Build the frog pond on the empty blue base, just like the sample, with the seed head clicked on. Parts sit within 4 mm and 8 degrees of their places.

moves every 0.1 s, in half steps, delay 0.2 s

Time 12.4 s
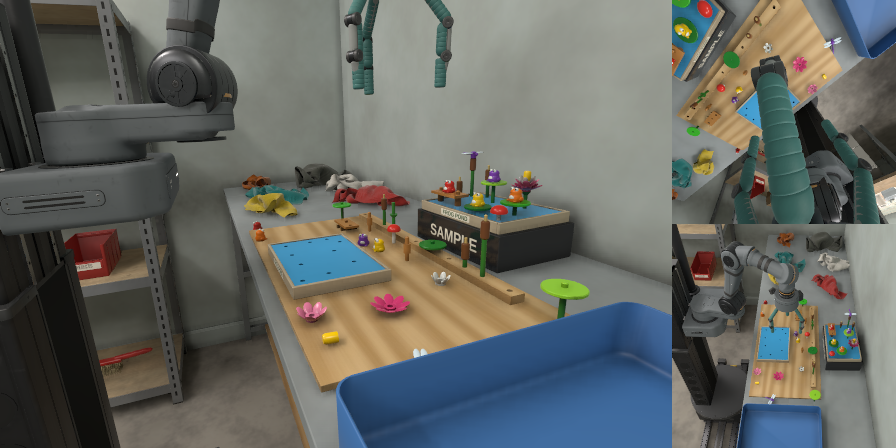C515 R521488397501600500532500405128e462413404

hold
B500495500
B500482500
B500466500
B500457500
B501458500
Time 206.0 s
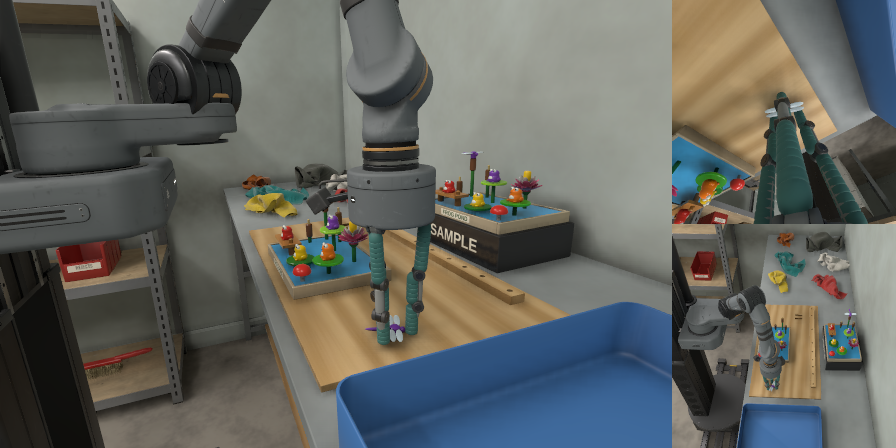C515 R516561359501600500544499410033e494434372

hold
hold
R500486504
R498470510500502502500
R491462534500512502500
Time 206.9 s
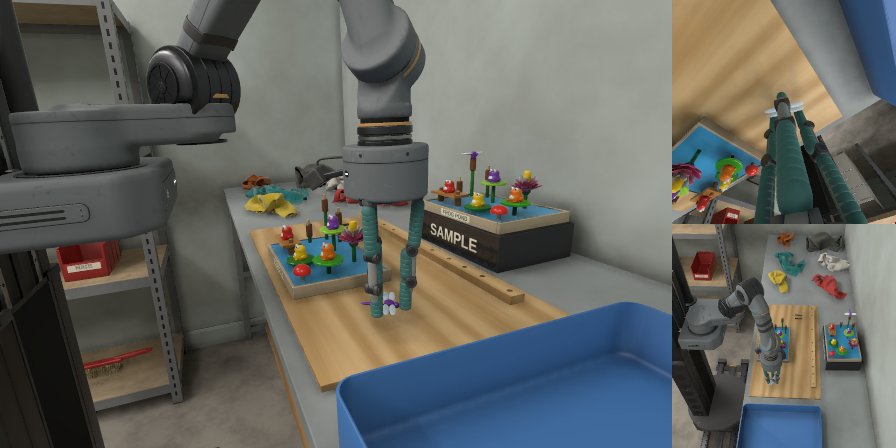C515 R514554365501600500536499407033e489428380

R476454595502534502500
R476454595502534500500
R476456595500534500500
R476460597500534502500
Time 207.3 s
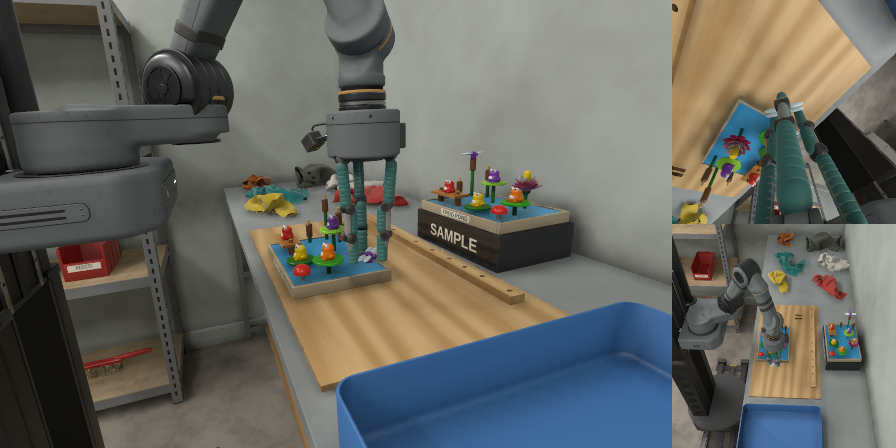C515 R509543386500600499511499401033e477421396

R476464599502534502500
R478470599502536500500
R476474601500536500500
R474480601500536500500
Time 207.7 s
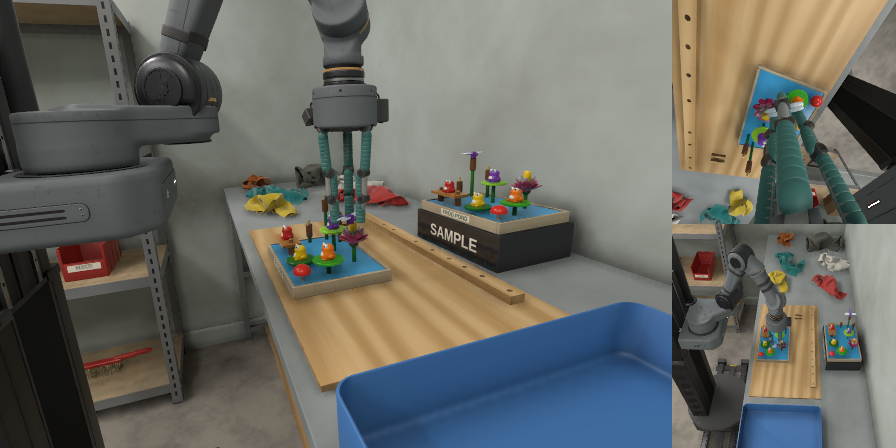C515 R504534407500600499485499401033e464417410

R476482603502538500500
R476482603502538500500
R476484599502536500500
R476488591500532500500
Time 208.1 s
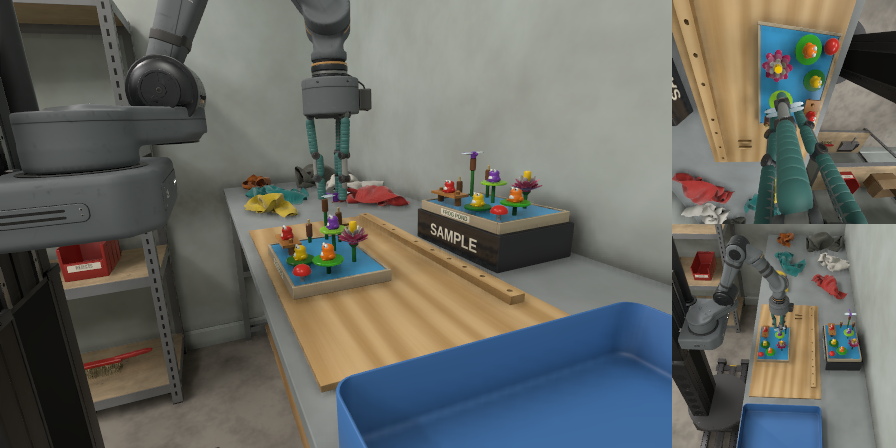C515 R499529429500600499458499409033e455416421

R481494577500528500500
R490508548502518498500
R497518522
R498516506502502500500
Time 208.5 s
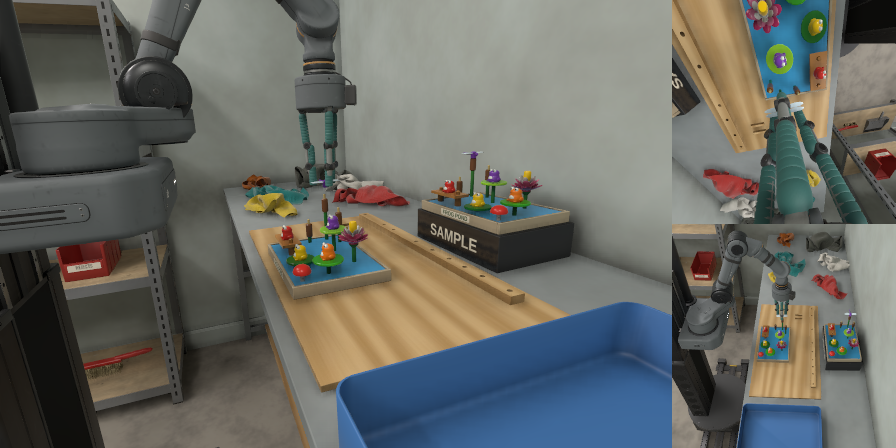C515 R493527449500600499437499422033e451417430

R500506500
hold
hold
hold
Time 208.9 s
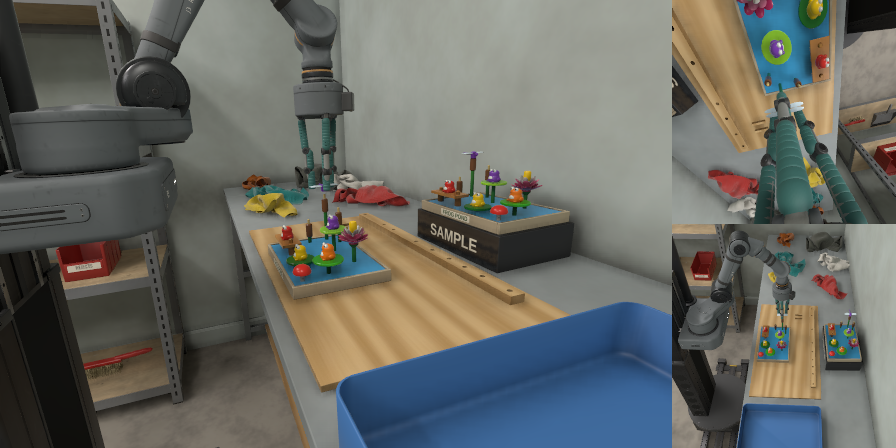C515 R493529452500600500435500424033e452418432

hold
R500502500498502500500
R500504498494502500500
R500508500
R500510500
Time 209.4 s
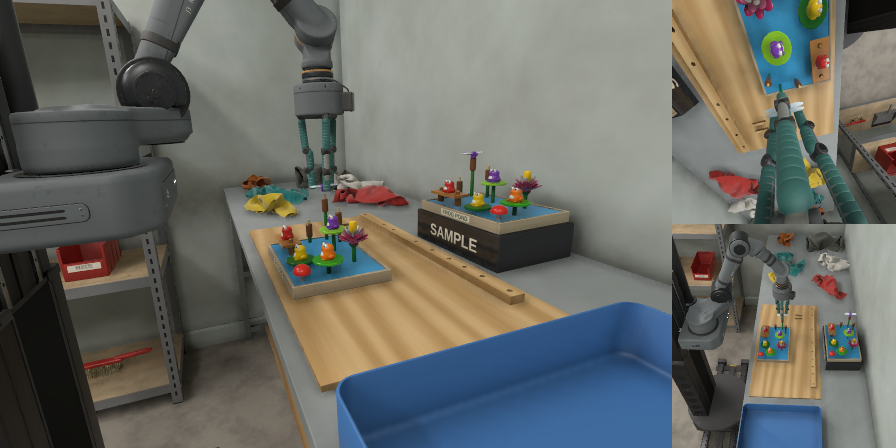C515 R493530452500600499434499425033e452418432

R500512500
R500510500
R500510500
R498510500
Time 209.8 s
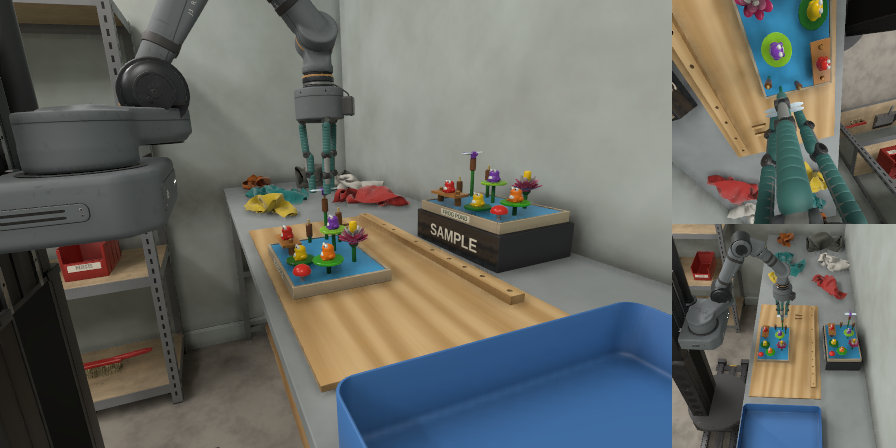C515 R493532452500600497434498425033e453419434

hold
R500502500
hold
hold
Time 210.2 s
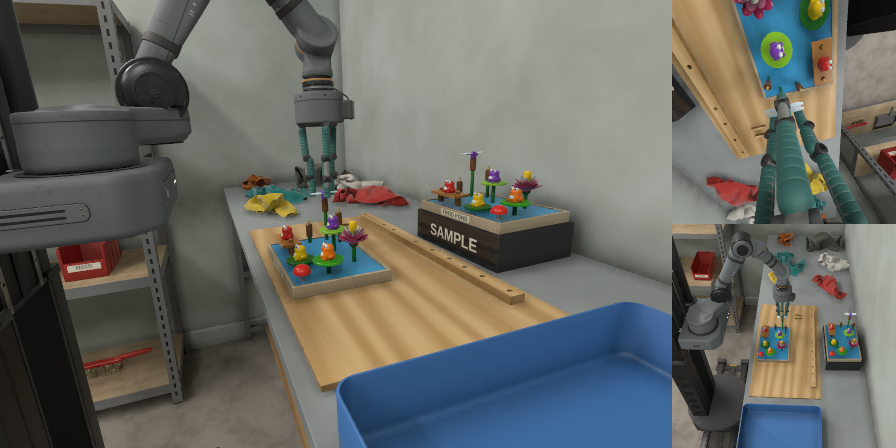C515 R493533452500600497434498425033e454420434

R500500500500500502510
R500500500500500502509
R500500500500500500500
hold
hold
